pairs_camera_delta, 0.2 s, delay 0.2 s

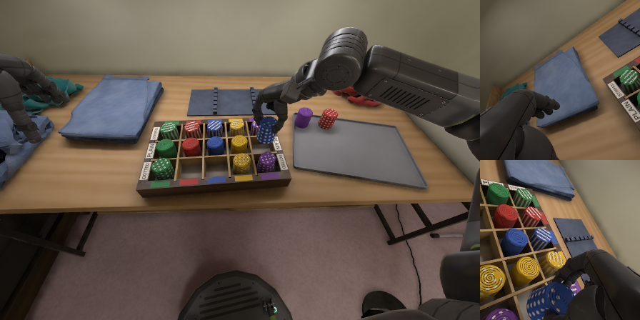R 76 -97 486, -3 61 79, -70 -58 42, 35, tips 15 21 125, 24 70 125, 7 71 125, -10 40 65, -21 39 58. L -368 -87 343, -3 61 79, 19 78 -60, 96, tips 15 12 123, 21 -106 124, 4 -106 125, -13 -107 122, -28 -104 102. Base. Head -11 43. Camera 467, 3 -61 -79

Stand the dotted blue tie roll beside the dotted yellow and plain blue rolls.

R: position x=-98 y=+38 z=-31 rotation rx=+0.1 ry=-3.4 rz=-4.1 grip=-3 thumb thumb_x=+0 thumb_y=+2 thumb_z=+0 index index_x=+0 index_y=-1 index_z=+0 middle middle_x=+0 middle_y=-1 middle_z=+0 ring ring_x=+0 ring_y=+0 ring_z=+0 little little_x=+0 little_y=+0 little_z=+0 | L: position x=+0 y=+0 z=+0 rotation rx=+0.1 ry=+0.0 rz=+0.0 | base forward=+0 left=+0 turn_left=+0.0
